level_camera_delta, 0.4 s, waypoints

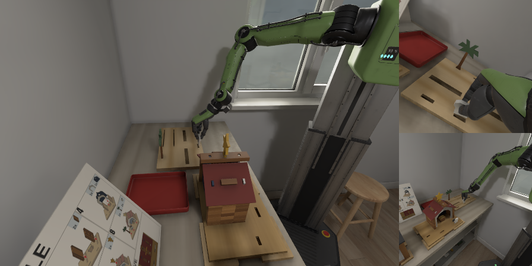R 16 452 754, -1 100 -9, -99 -2 -14, 0, tips 15 38 124, 16 57 126, 7 44 67, -10 42 59. Base. Camera 536, 2 50 87, 100 -4 0

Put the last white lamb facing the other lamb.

R596423417516506523500t501507498i501494498m500500500r500500500 B500500500
